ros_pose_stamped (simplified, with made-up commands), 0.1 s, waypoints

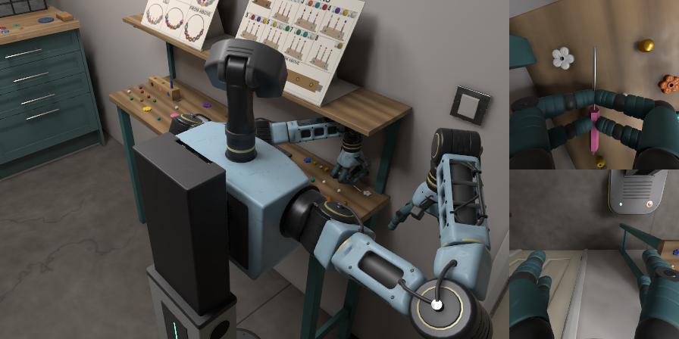R 251 -351 1071, 0 0 -100, 0 100 0, 112, tips 19 -66 131, 19 66 131, -19 66 131, -19 -66 131. L 568 44 820, -3 -12 -99, -96 30 0, 0, tips 19 6 107, 19 -5 107, -19 -9 109, -19 9 110. Base. Camera -452 -585 1706, 55 59 -58, 73 -68 1
right_pose: {position: {x: 0.2507, y: -0.3511, z: 1.0712}, orientation: {x: -0.001, y: -1.000, z: -0.002, w: 0.001}}
right_gripper: {position: 0.1117}
right_thumb: {thumb_x: 0.0185, thumb_y: -0.0659, thumb_z: 0.1311}
right_index: {index_x: 0.0186, index_y: 0.0657, index_z: 0.1312}
right_middle: {middle_x: -0.0186, middle_y: 0.0657, middle_z: 0.1312}
right_ring: {ring_x: -0.0186, ring_y: -0.0658, ring_z: 0.1312}
left_pose: {position: {x: 0.5678, y: 0.0436, z: 0.8203}, orientation: {x: 0.592, y: -0.804, z: 0.037, w: 0.047}}
left_gripper: {position: 0.0000}
left_thumb: {thumb_x: 0.0186, thumb_y: 0.0056, thumb_z: 0.1074}
left_index: {index_x: 0.0186, index_y: -0.0054, index_z: 0.1074}
left_middle: {middle_x: -0.0186, middle_y: -0.0091, middle_z: 0.1095}
left_ring: {ring_x: -0.0186, ring_y: 0.0090, ring_z: 0.1095}
base: {forward: 0.0000, left: 0.0000, turn_left: 0.000}

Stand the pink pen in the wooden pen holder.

right_pose: {position: {x: 0.2509, y: -0.3506, z: 1.0713}, orientation: {x: 0.000, y: -1.000, z: 0.001, w: 0.000}}
right_ring: {ring_x: -0.0186, ring_y: -0.0657, ring_z: 0.1312}
left_pose: {position: {x: 0.5670, y: 0.0648, z: 0.8303}, orientation: {x: 0.667, y: -0.734, z: 0.127, w: -0.033}}
left_thumb: {thumb_x: 0.0186, thumb_y: 0.0018, thumb_z: 0.1047}
left_index: {index_x: 0.0186, index_y: 0.0014, index_z: 0.1025}
left_middle: {middle_x: -0.0186, middle_y: 0.0009, middle_z: 0.1015}
left_ring: {ring_x: -0.0186, ring_y: -0.0010, ring_z: 0.1016}
base: {forward: 0.0003, left: -0.0003, turn_left: 0.000}
